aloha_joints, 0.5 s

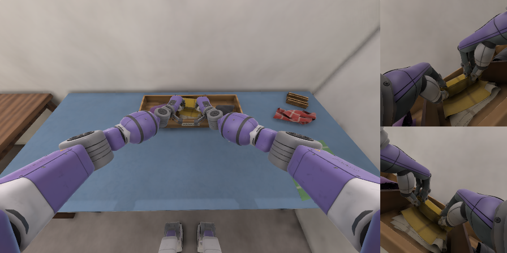R joints 64 20 -78 60 -33 -25 106, 655 -41 59, 50 22 -84, 83 14 54, 0, tips 15 40 126, 20 52 126, 3 49 126, -13 47 121. L joints 64 19 -75 55 -39 -16 110, 663 44 59, 48 -26 -83, -82 19 -54, 0, tips 16 -42 123, 21 -55 125, 4 -54 124, -12 -51 122. Torso joints 497. Base. Head 0 54. Camera 122 0 601, 59 0 -81, 0 -100 0
[1.123, 0.333, -1.311, 0.961, -0.686, -0.279, 1.913, 0.00, 0.016, -0.042, 0.123, 0.021, -0.055, 0.125, 0.004, -0.054, 0.124, -0.012, -0.051, 0.122, 1.122, 0.344, -1.356, 1.042, -0.583, -0.428, 1.852, 0.00, 0.015, 0.040, 0.126, 0.020, 0.052, 0.126, 0.003, 0.049, 0.126, -0.013, 0.047, 0.121, 0.497, 0.000, 0.000, 0.000, -0.001, 0.943]

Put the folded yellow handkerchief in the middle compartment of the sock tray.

[1.100, 0.315, -1.297, 0.923, -0.804, -0.268, 2.010, 0.00, 0.017, -0.057, 0.116, 0.020, -0.044, 0.121, 0.004, -0.053, 0.123, -0.012, -0.051, 0.122, 1.093, 0.331, -1.335, 1.017, -0.636, -0.414, 1.879, 0.00, 0.017, 0.064, 0.116, 0.019, 0.037, 0.120, 0.004, 0.042, 0.122, -0.013, 0.047, 0.122, 0.496, 0.000, 0.000, 0.000, -0.002, 0.942]
